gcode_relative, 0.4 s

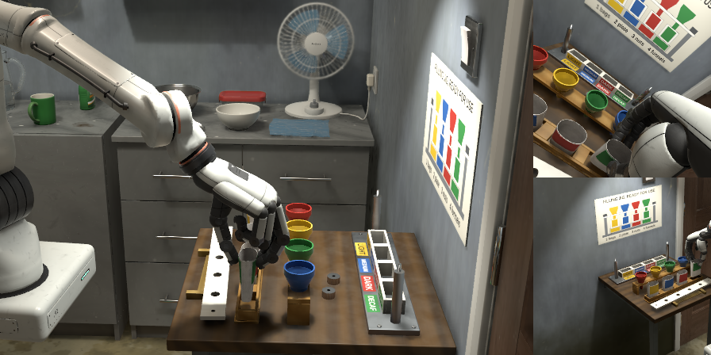R 579 -89 118, 0 0 -100, 100 10 0, 28, tips 21 41 176, 34 91 178, 9 91 178, -14 58 88, -30 57 79. Base. Camera 754 -1206 694, -12 93 -35, 99 13 1

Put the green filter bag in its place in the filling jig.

G91 G1 X49.2 Y9.2 Z59.6 A0.0 B0.0 C0.0 S24.0
M100 (ring) 0.1 0.5 -1.2
